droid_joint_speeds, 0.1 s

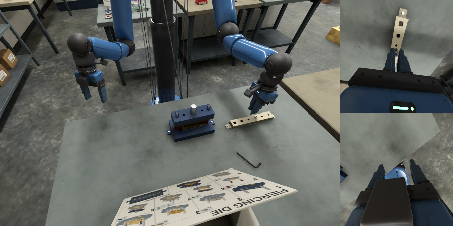R joints 30 7 119 0 -113 0, 431 -417 151, 18 -10 -98, -50 -87 0, 70. L joints 3 33 70 0 -103 89, 628 243 101, 1 0 -100, -100 -3 -1, 12. Torso joints 767. Base. Camera 996 -209 645, -62 13 -77, 24 97 -3

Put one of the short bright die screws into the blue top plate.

[0.00, 0.00, 0.00, 0.00, 0.00, 0.00, 0.26, -0.24, 0.07, 0.33, -0.01, -0.39, 0.60, 1.00, 0.000, 0.000, 0.000, 0.00]
